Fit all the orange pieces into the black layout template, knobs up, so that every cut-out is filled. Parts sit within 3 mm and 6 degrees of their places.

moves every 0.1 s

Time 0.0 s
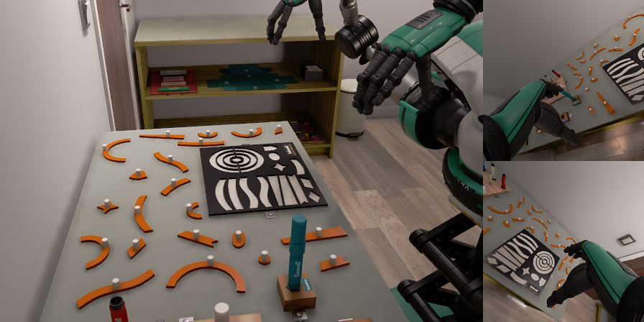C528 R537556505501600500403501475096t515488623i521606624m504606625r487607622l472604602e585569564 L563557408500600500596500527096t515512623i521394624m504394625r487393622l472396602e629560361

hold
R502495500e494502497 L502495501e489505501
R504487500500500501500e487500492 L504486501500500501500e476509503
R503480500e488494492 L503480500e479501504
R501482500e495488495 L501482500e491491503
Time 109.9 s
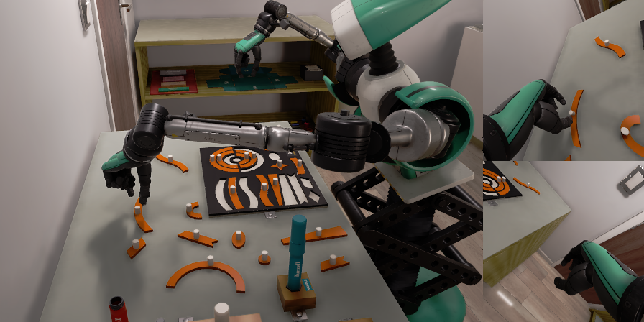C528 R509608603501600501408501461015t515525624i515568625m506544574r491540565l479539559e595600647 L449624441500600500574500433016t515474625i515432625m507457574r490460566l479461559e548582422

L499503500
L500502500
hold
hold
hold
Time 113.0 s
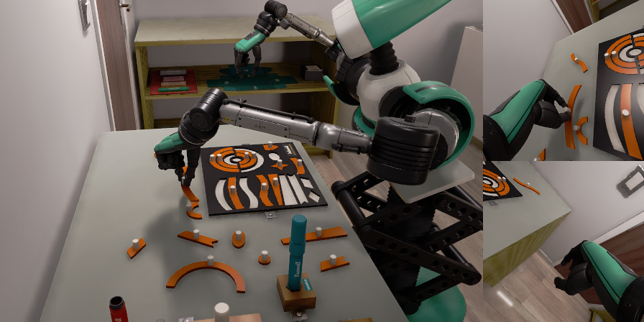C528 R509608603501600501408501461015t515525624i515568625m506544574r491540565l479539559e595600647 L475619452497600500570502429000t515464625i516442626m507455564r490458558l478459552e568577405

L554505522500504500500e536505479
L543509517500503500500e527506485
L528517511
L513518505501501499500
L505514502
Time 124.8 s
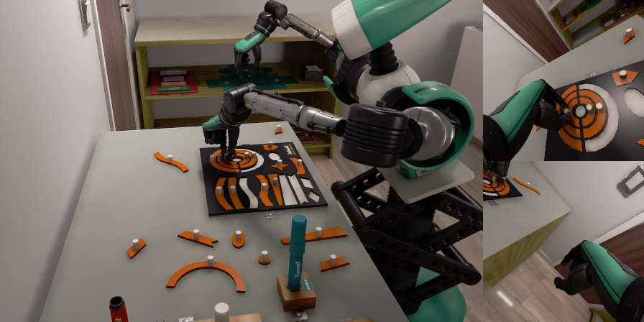C528 R509608603501600501408501461015t515525624i515568625m506544574r491540565l479539559e595600647 L493629500498600503550503414007t515470625i516441626m507455565r490458557l478459552e558575413

Lt500507500i499489499m500501505r500501504l501502503
Lt500504500m500500504l501502503
Li500497500m500499504l501502503
Lm499499503r500500502l500501503
L500493500r500500502l500500502
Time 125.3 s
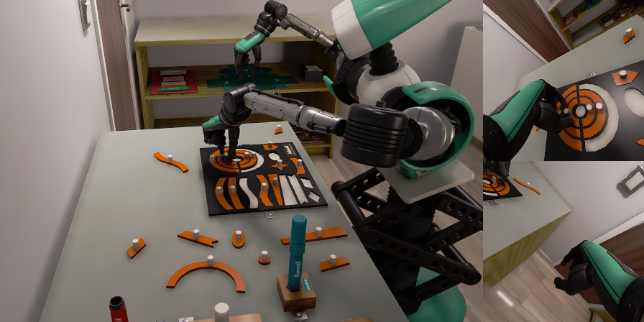C528 R509608603501600501408501461015t515525624i515568625m506544574r491540565l479539559e595600647 L493629500498600503550503414017t515475625i515431625m506456571r490459562l479462557e558575413

L498484500500499500500m500500502r500500502l500500502
L483480500499494500500r500500502e495489510
L463483500499488499500r500500502e487488519
L447489500499484499500m500500501r500500502l500499501e480490527
L441496499499482499500e476493533
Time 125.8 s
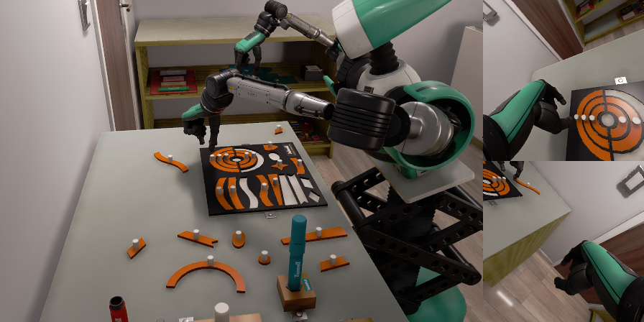C528 R509608603501600501408501461015t515525624i515568625m506544574r491540565l479539559e595600647 L478621500499600501564502423017t515475625i515432625m506456573r490459565l478461559e554571419

L443500499498482500500m500501501e478496533
L448503499498483500500
L461505500499487501500
L474507500500491501500
L487507499500495501500
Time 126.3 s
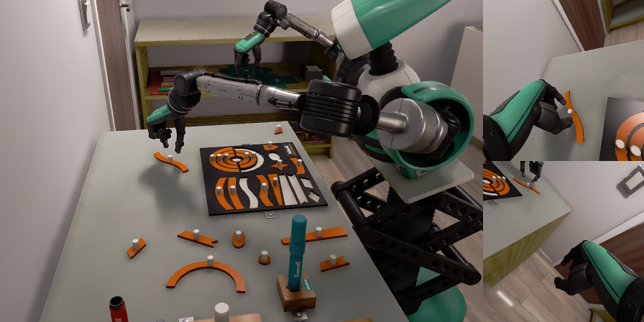C528 R509608603501600501408501461015t515525624i515568625m506544574r491540565l479539559e595600647 L458623499500600500580500439016t515475625i515432625m507457574r490459566l478461559e544571433

L495504499
L499502500
L500502500
hold
L500502500
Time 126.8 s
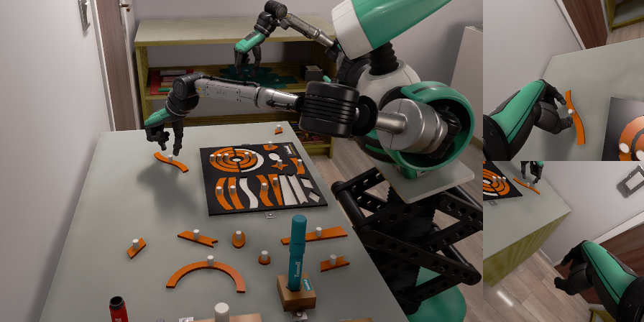C528 R509608603501600501408501461015t515525624i515568625m506544574r491540565l479539559e595600647 L457625499499600500580500440016t515475625i515432625m507457574r490459566l478461559e544572434

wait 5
L501499500
hold
hold
L500499499
hold
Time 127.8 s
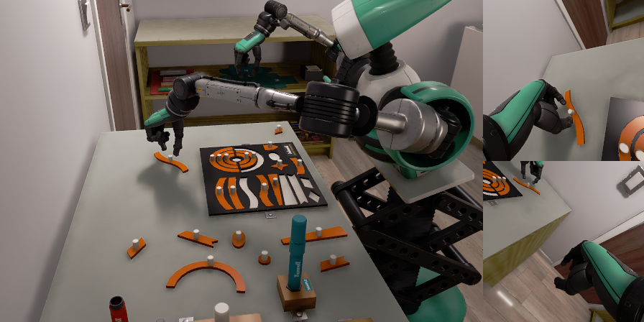C528 R509608603501600501408501461015t515525624i515568625m506544574r491540565l479539559e595600647 L457625499499600500580500440016t515475625i515432625m507457574r490459566l478461559e544572434

L500499500
L500501500t500495500i500504500
L500507500t500494500i500505500
L499512500t500494500i500505500
L499513500t500495500i500505500
L500509500t500495500i500505500
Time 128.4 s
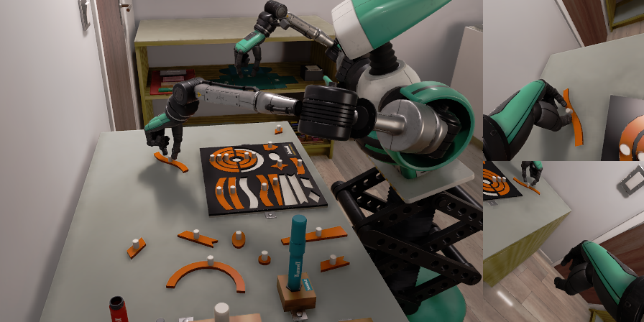C528 R509608603501600501408501461015t515525624i515568625m506544574r491540565l479539559e595600647 L456629499499600500580500440007t515469625i515437626m507457574r490459566l478461559e543574434

Lt500495500i500505500
L500501500t500495500i501505500
Lt500494500i501506500
L500500500t500496499i500504499
Lt501492497i501508497m500500497r500500498l501500498
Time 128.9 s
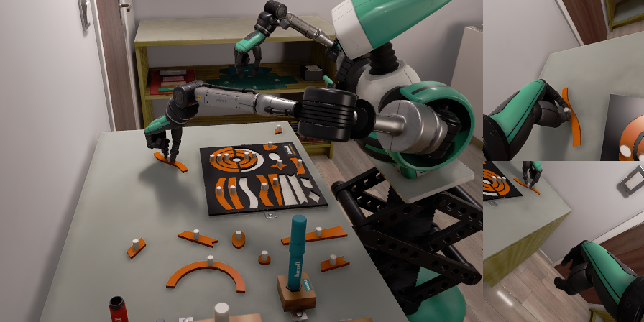C528 R509608603501600501408501461015t515525624i515568625m506544574r491540565l479539559e595600647 L456630499499600500580500440000t515464625i516442626m507457574r490459566l478461559e543574434

Lr500500497
Lt501490497i502510497m500500497l501500497
Lm500500497r500500497
Lm500500497r500500497l500500498
Lm500500497l500500498
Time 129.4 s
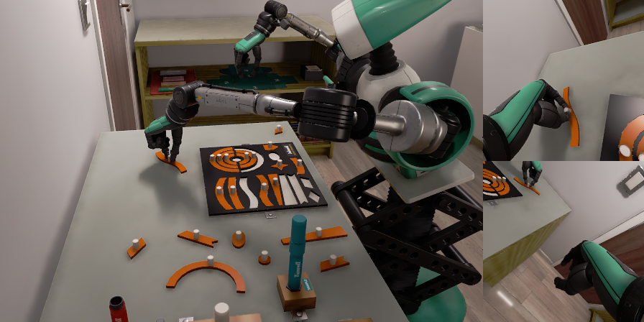C528 R509608603501600501408501461015t515525624i515568625m506544574r491540565l479539559e595600647 L456630499499600500580500440000t515464625i516443626m507457569r490459561l479461556e543575434

Li501509497m500500497r500500497l500499498
hold
Lm500499498r500499498l500499498
L500493500e500494503
L501483499
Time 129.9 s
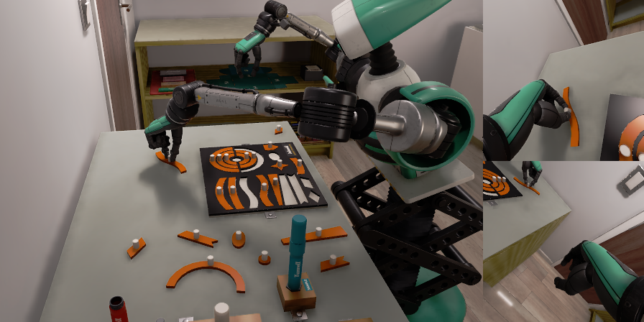C528 R509608603501600501408501461015t515525624i515568625m506544574r491540565l479539559e595600647 L456629499499600500580500440000t515464625i516443626m507456566r490459558l478459553e543574434

L510474493500503500500m500500499r499499499l500499499
L524472483500507500500
L537478472500511500500
L545487466500513500500e533499455
L549496463500514499500e536504455
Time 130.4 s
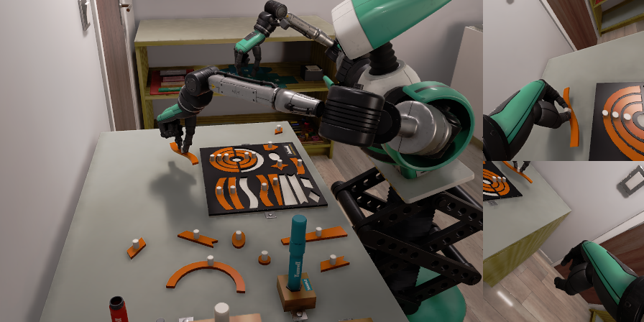C528 R509608603501600501408501461015t515525624i515568625m506544574r491540565l479539559e595600647 L469619489499600499572501430000t515464625i516443626m507456565r490458557l478458552e553571421

L550499463500515499500e538510457
L551500463500516499500e540514460
L550500463500515499500
L549500463500515499500
L549502464500515499500
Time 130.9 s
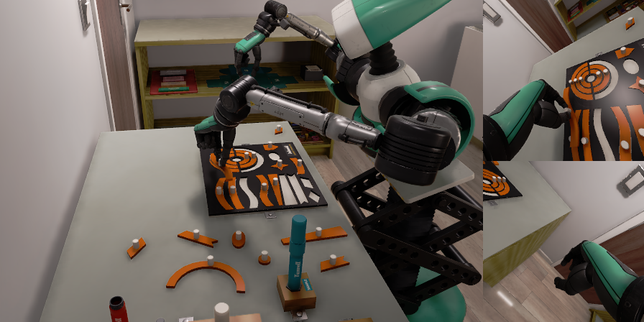C528 R509608603501600501408501461015t515525624i515568625m506544574r491540565l479539559e595600647 L494619471499600500552500415000t515464625i516443626m507456565r490458557l478458552e573577401

L542508469500513499500
L531514477500509499500
L518516487500506499500
L507513495
L501509499t502490497
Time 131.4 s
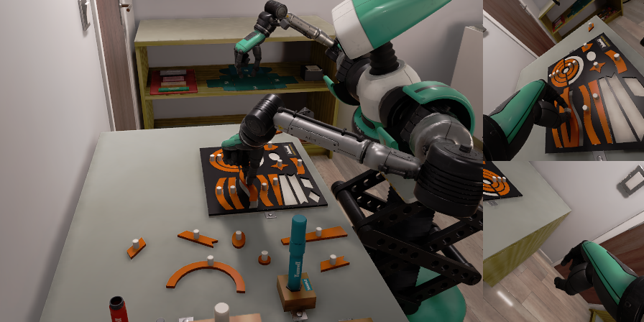C528 R509608603501600501408501461015t515525624i515568625m506544574r491540565l479539559e595600647 L507624461499600500539501408000t515464625i516443626m507456565r490458557l478458552e586585395

L500506500
hold
L501501500
hold
L500500500
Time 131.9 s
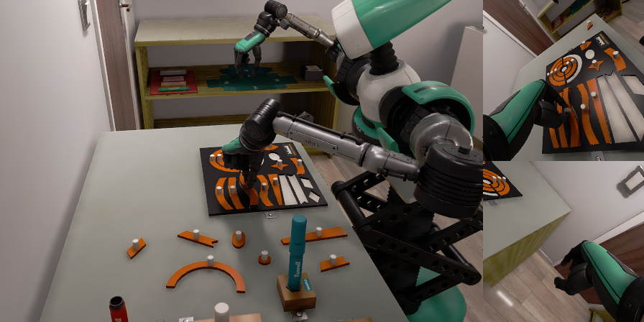C528 R509608603501600501408501461015t515525624i515568625m506544574r491540565l479539559e595600647 L507626461499600500539500408000t515464625i516443626m507456565r490458557l478458552e586585395

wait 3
L500501500
L500503500502500499500
L499504500
L500504499
L500504500
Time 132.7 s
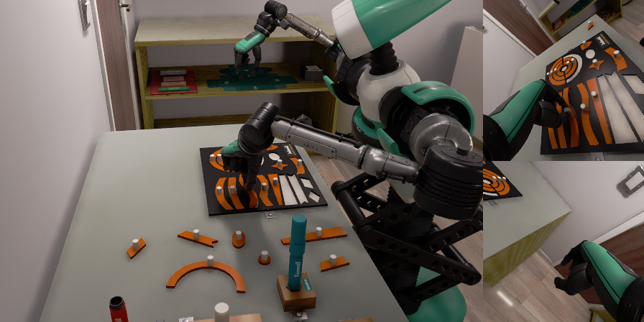C528 R509608603501600501408501461015t515525624i515568625m506544574r491540565l479539559e595600647 L507628461500600502539502408000t515464625i516443626m507456565r490458557l478458552e585586395

L501504500
L500503500500501500500
L500502500e499497500
hold
hold
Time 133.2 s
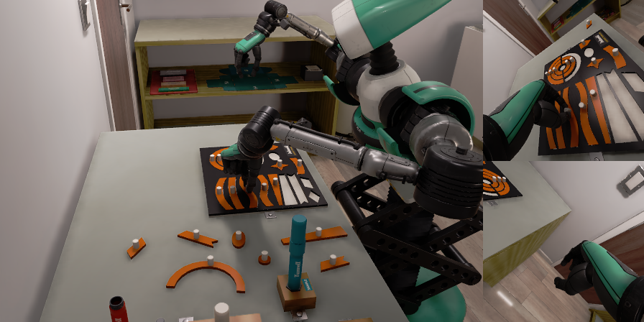C528 R509608603501600501408501461015t515525624i515568625m506544574r491540565l479539559e595600647 L507629461500600502539502408000t515464625i516443626m507456565r490458557l478458552e585585395

Lt503490497
hold
hold
L500498500t502493498i501506498
Lt500498500i500501500
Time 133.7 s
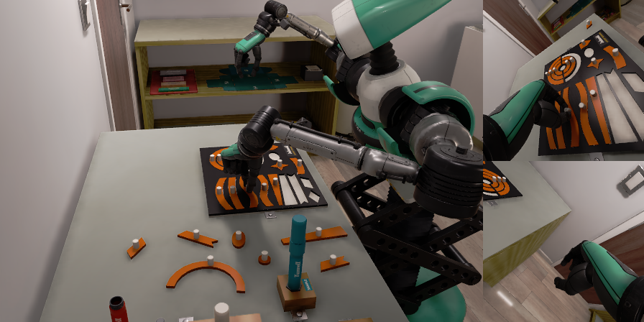C528 R509608603501600501408501461015t515525624i515568625m506544574r491540565l479539559e595600647 L507629461500600502539502408000t516464625i516442626m507456565r490458557l478458552e585585395

L500498500t500501500i500499500
Lt500502500i500499500
Lt500502500i500498500
Lt500502500i499498500
Lt500506499i499494499m500500502r500500502l500500502
